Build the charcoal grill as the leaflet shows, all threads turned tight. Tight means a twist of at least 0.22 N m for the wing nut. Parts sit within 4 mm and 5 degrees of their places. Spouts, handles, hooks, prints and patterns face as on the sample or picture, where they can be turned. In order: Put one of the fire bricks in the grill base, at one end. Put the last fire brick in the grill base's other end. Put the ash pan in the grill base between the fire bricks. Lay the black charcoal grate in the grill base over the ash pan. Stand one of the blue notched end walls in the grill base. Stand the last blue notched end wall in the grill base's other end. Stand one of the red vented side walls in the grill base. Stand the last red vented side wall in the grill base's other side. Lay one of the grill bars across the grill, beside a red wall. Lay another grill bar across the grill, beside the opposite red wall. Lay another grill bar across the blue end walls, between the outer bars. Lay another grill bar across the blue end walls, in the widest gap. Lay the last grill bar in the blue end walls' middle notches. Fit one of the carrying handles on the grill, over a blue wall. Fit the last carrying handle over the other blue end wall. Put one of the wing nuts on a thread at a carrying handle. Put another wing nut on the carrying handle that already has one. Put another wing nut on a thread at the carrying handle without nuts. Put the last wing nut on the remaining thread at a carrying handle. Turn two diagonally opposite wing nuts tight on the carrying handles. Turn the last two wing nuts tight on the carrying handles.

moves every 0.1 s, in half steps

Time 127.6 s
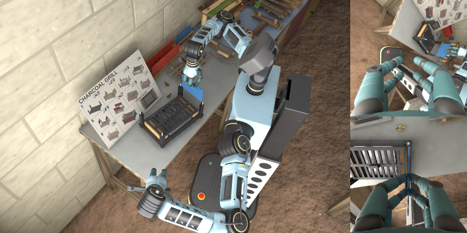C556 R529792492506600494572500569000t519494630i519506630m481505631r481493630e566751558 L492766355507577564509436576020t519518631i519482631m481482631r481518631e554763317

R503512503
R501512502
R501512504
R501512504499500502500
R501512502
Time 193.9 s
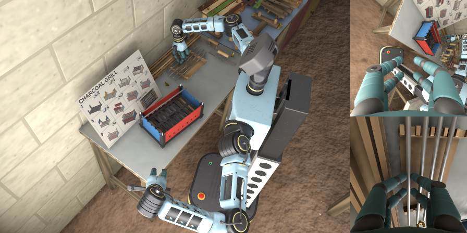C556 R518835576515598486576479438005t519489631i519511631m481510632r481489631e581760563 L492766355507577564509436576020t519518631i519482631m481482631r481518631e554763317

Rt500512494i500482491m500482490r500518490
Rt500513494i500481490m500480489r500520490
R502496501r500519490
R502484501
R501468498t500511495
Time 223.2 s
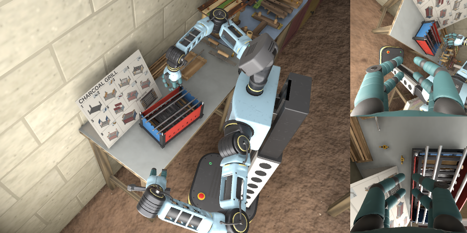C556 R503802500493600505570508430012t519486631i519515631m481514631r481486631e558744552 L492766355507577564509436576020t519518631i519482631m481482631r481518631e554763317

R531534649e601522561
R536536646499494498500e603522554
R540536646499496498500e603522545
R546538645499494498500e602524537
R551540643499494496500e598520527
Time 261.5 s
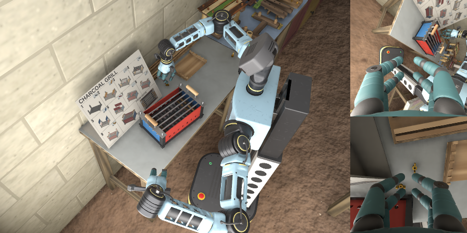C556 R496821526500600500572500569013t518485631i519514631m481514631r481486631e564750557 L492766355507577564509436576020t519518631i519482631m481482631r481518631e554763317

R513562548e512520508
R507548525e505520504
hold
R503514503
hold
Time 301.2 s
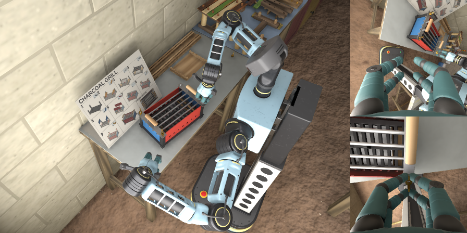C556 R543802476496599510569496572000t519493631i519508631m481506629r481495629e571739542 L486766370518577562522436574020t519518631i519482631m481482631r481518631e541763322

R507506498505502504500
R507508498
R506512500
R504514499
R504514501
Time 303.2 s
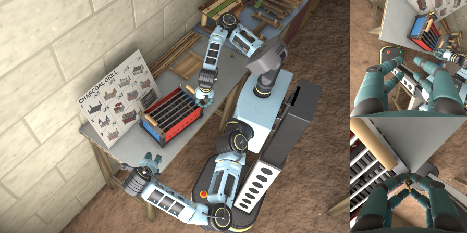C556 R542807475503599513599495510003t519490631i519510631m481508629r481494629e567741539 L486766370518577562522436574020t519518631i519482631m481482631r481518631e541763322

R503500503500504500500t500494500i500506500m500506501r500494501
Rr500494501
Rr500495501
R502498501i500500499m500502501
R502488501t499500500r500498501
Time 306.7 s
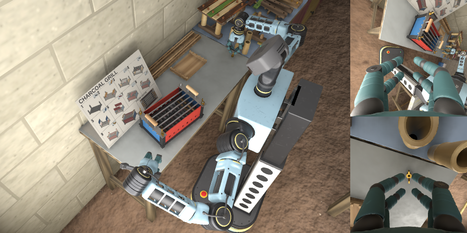C556 R597828591500600499594500466013t518485631i519514631m481514631r481485631e657759546 L487766370518577562522436574020t519518631i519482631m481482631r481518631e541763322

hold
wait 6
R501500498
hold
hold
R499506498
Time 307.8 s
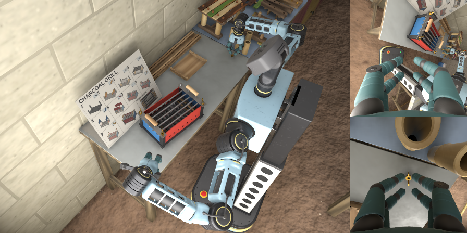C556 R597829591501600500594500465013t518485631i519514631m481514631r481485631e657759546 L487766370518577562522436574020t519518631i519482631m481482631r481518631e541763322

R499514498500498500500
R499526498
R501532498499498502500
R501532498
R502528499
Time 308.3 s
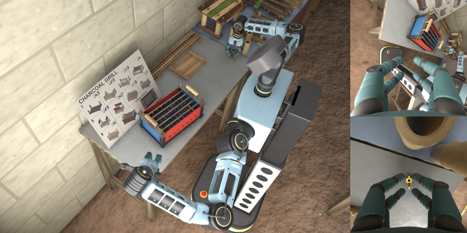C556 R597834591500600500594500466013t518485631i519514631m481514631r481485631e656758547 L487766370518577562522436574020t519518631i519482631m481482631r481518631e541763322

hold
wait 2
R501500498
hold
hold
Rt500506499i500496500m500495500r500505500
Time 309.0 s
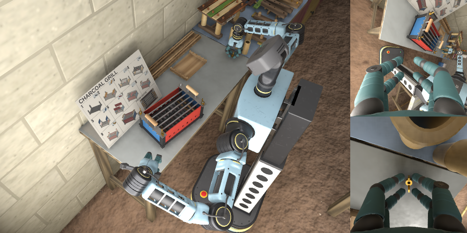C556 R597836591500600500594500466013t518485631i519514631m481514631r481485631e656758547 L487766370518577562522436574020t519518631i519482631m481482631r481518631e541763322

hold
Rt500506500m500495500r500505500
Rt500504500i500496500m500495500r500505500
Rt500504500i500496500m500495500r500505500
Rt501500500i500501500m500495500r500505500
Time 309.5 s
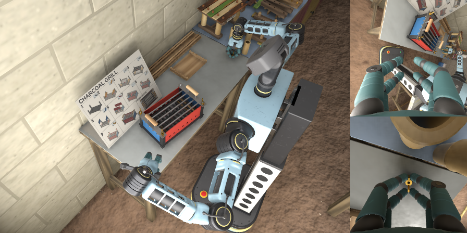C556 R597836591500600500594500466001t518492631i519510631m481508631r481491631e656758547 L487766370518577562522436574020t519518631i519482631m481482631r481518631e541763322

Rt500503499i500496498m500496498r500504498
Rt500507497i500490496m500490495r500510495
Rt500509496i500486494m500487493r500513493
Rt500507497i500489495m500490495r500510495
Rm500493496r500507496
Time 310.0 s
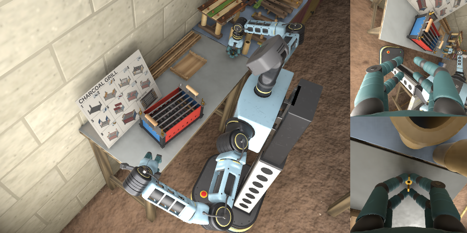C556 R597836591500600500594500466000t519494631i519509631m481505630r481495630e656758547 L487766370518577562522436574020t519518631i519482631m481482631r481518631e541763322

R502488501t500506497m500492496r500508496
R499472498500498500500
R484450483500494500500
R467434463500486500500e506506495
R444432437500476500500
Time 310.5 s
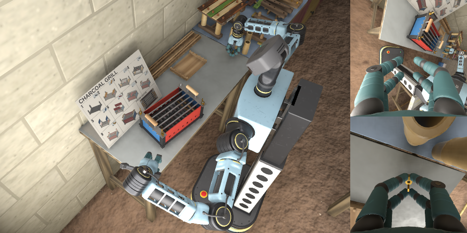C556 R595830589500600500595500469000t519493631i519509630m481505630r481494630e657758547 L487766370518577562522436574020t519518631i519482631m481482631r481518631e541763322

R424438419500468500500t499507497i500489495m500490495r500510495
R410446404500464500500t499508496i500487494m500489494r500511494
R403452398498460499500t500509495i501485493m500487493r500513493
R400456395498460499500
R400458393498458499500t500509496i501485493m500487493
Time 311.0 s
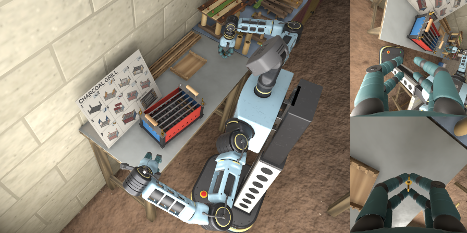C556 R578820572500600500600500491000t519494630i519509630m481504630r481495629e651757550 L487766370518577562522436574020t519518631i519482631m481482631r481518631e541763322

R400460393498460499500i501485493r500512494
R400460393498458499500
R400460393498458501500
R400460393499458502500e394474533
R401458391499458502500e385470528
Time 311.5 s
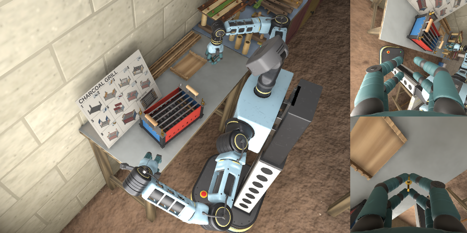C556 R559812551501600500598499519000t519494630i519508630m481505630r481494630e635754558 L486766370518577562522436574020t519518631i519482631m481482631r481518631e541763322

R400458393499460502500e377464522
R400458393498460501500e371466514
R400458395498460501500e366460502
R398458393498460501500i501486493e364466493
R400458393498458501500i501486493e362466480
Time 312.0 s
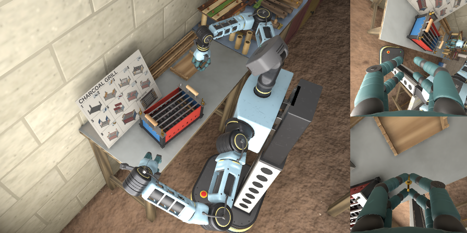C556 R540804531501600500590499544000t519494630i519509630m481505630r481494630e610747560 L486766370518577562522436574020t519518631i519482631m481482631r481518631e541763322

R400458393499458502500i501486493e363470470
R400460393499460502500i501486493e366470458
R405468399499462502500i501486493e373476450
R413478407498464501500i502486493e387480445
R435494431498472501500i502486493e417492457
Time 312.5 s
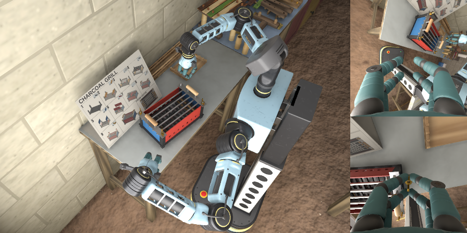C556 R521797511501600501575499566000t519494630i519508630m481505630r481494630e585742552 L486766370518577562522436574020t519518631i519482631m481482631r481518631e541763322

R457510454i502485493
R480516477499492502500i502485493
R492516491i502486493
R499514498499498502500i502486493
R502512501i502485493
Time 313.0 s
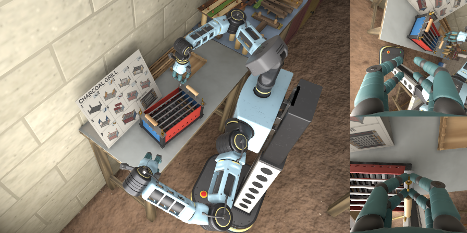C556 R515799505501600500570499572000t519494630i519508630m481505630r481494630e578742549 L486766370518577562522436574020t519518631i519482631m481482631r481518631e541763322

R502508501i502485493
R501506502i502485493
Ri502485493
Ri502485493
Ri502485492
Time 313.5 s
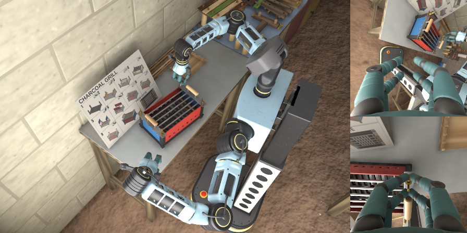C556 R515801505500600500569500572000t519494630i519508630m481505630r481494630e578743549 L486766370518577562522436574020t519518631i519482631m481482631r481518631e541763322

R504500501i502485492
Ri502485492
Rt499509496i502486493
Ri503486493
Ri503486493
Ri503486493
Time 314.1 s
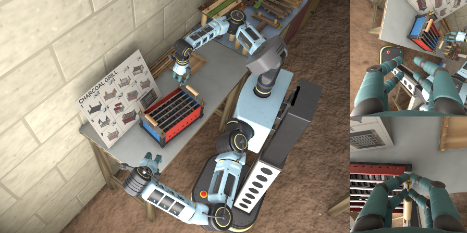C556 R515801505500600500569500572000t518493630i519508630m481504629r481495630e578743549 L486766370518577562522436574020t519518631i519482631m481482631r481518631e541763322

Ri503486493
Ri503486493
R504498501i503486493
Ri503486493
Ri503486493
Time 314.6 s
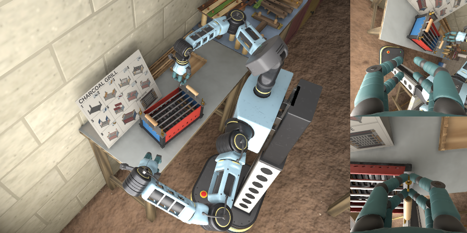C556 R515801505500600500569500572000t518493630i519508630m481505630r481494630e578743549 L486766370518577562522436574020t519518631i519482631m481482631r481518631e541763322

Ri503486493
Ri503486493
Ri503486493
Ri503486493
R504500501i503486493
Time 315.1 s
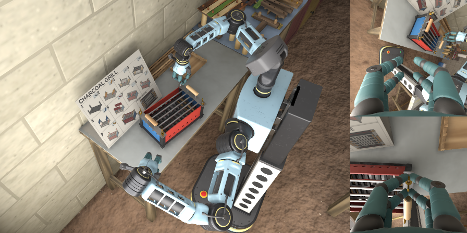C556 R515801505500600500569500572000t518493630i519508630m481505630r481494630e578743549 L486766370518577562522436574020t519518631i519482631m481482631r481518631e541763322

R504502501501498502500i503486493
R506502500501496502500i503486493
R506502500501494502500i503486493
R507504498501494502500i503486493
R506504500501494502500i503486493
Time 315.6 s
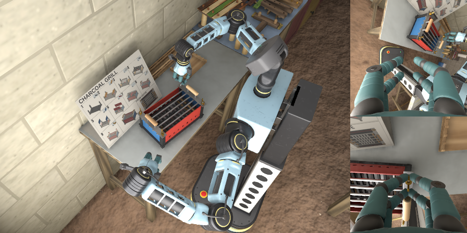C556 R516801505499600501567500574000t518493630i519508630m481504629r481495630e579743549 L486766370518577562522436574020t519518631i519482631m481482631r481518631e541763322

R506506500501494502500i503486493m500488494
R504508501i503486493
R504512501i503486493
R502514501i503486492
R502514499i503486493
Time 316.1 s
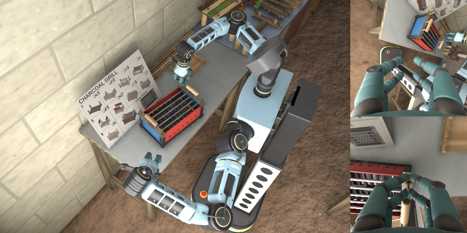C556 R516804505498600501566500575000t518493630i519508630m481504629r481495630e579744550 L486766370518577562522436574020t519518631i519482631m481482631r481518631e541763322

R502514499i503485493
R504512499i503485493
R504512501i503485493
R504510501i503485493
Ri503485493
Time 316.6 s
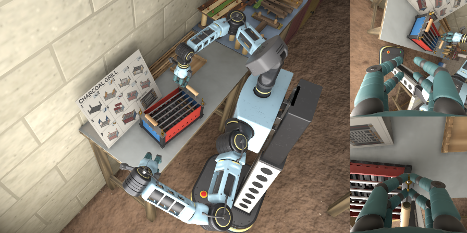C556 R516806505498600501566500575000t518493630i519508630m481504630r481495630e579745550 L486766370518577562522436574020t519518631i519482631m481482631r481518631e541763322

Ri503485493
R502498501i503485492
Ri503485493
Ri503485493
Ri503485493
Ri503485493
Ri503485493
R502500501500506500500i503485492 L503500503t500494500i500505500m500505500r500495500
R502500501500532500500i503485492 L505504512496498501500
R502502501500564500500i503485493 L505510525492496500500t500494500i500505500m500505500r500495500
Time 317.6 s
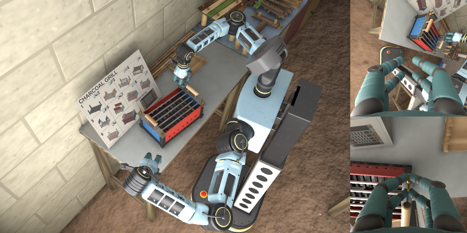C556 R516806505498600501569500573000t518493630i519508630m481504630r481495630e579745550 L486767371518577561522436574013t519513631i519485631m481485631r481515631e541763322

R501502498500600500500i503486493 L509522548484492499500t500496500i500505500m500505500r500495500
R501502498500620500500t500507497i502489495m500490495r500509495 L511534574475490499500t500497499i500504499m500504499r500496499
R500502500500598500500t500502499i501496498m500496498r500503498 L515546598466486500500t500491496i500513495m500513495r500487495
R502498501500562500500t500499500i500501500m500501500r500498500 L518556616462482501500t500499500i500502500m500501500r500499500
R504488501t500497500i500503500m500503500r500497500 L519560625458480502500t500502501
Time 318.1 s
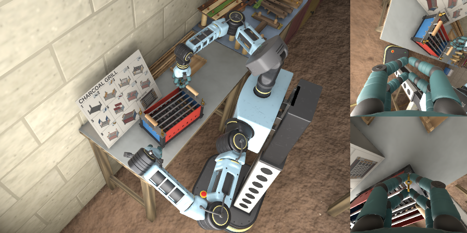C556 R516806505499600502598500520001t519492631i519509630m481505630r481494629e578745549 L488774384514586549516450585000t519506630i519493629m481493629r481507629e539760322

R504472501t500501500i500501500m500501500r500500501 L520562629458478502500
R504448501i500499500r500501500 L521564632457476504500
R504434501500498500500t500501500i500501501m500501501r500498501 L521566632458476506500
R502442501500486500500t500499500i500500501m500503501r500497501 L521566632460476507500
R502462501500472500500 L521566632460476509500e378446601
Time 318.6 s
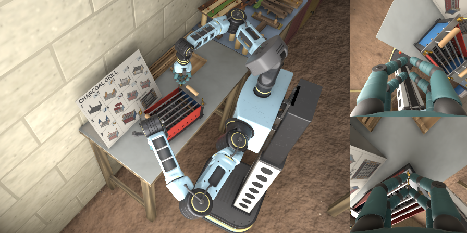C556 R516798505499600502599500517002t519491631i519510631m481508630r481492630e578741549 L490786408507597523502477597002t519509631i519491631m481490631r481509631e522752330

R501484502500452500500 L520566629462476509500e381444621
R501498502499436498500e500498500 L518568620464478510500
R503504503499424498500 L516568594472482510500
R501506502499418498500 L512564564481488507500
R502508501499414498500 L508554536
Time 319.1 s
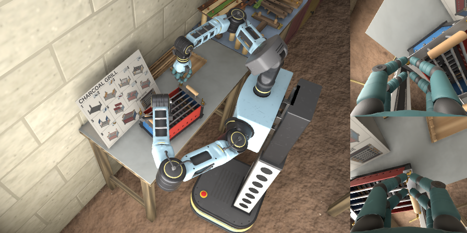C556 R516796505500600502584499554003t519490631i519510631m481510631r481491631e578741549 L493799429501600501490499599002t519509631i519491631m481490631r481510631e503744352

R502508501498414499500 L506542514497496503500
R502508501498414499500 L503528505
R501508502498414499500
R501508502500414500500
R501508502500414500500
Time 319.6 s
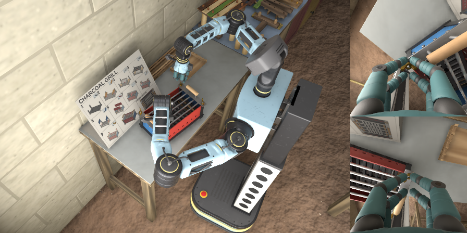C556 R515798506500600501541499591003t519490631i519510631m481510631r481491631e578743549 L493805430500600500488500599002t519509631i519491631m481490631r481510631e501745355

R502508501498418499500
R502508501498426499500
R502514501498442499500
R502524501500460500500
R502530501500476500500
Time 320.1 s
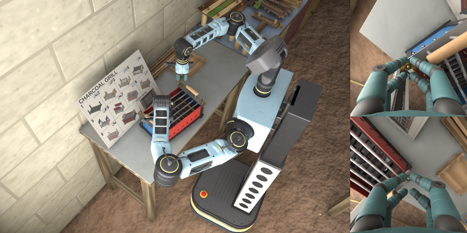C556 R515801506500600500496500600003t519490631i519510631m481510631r481491631e578746549 L493805430500600500488500599002t519509631i519491631m481490631r481510631e501745355

R502532501
R502524501
hold
hold
hold
